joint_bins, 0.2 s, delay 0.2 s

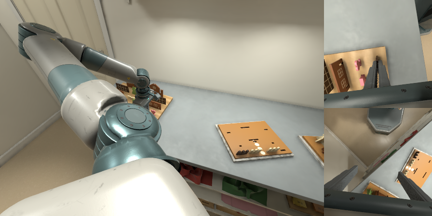R joints 104 17 -84 89 -77 100 -106, 601 -25 300, 0 0 -100, 0 100 0, 128. L joints 66 122 -97 132 -100 61 -36, 185 594 41, 1 0 -100, -74 -67 0, 5. Torso joints 754. Base. Head 69 43. Camera 83 80 604, 26 68 -68, 93 -36 0

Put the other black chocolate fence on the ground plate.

128 128 128 127 128 128 128 255 128 121 146 134 135 143 144 0 128 128 128 128 128 128
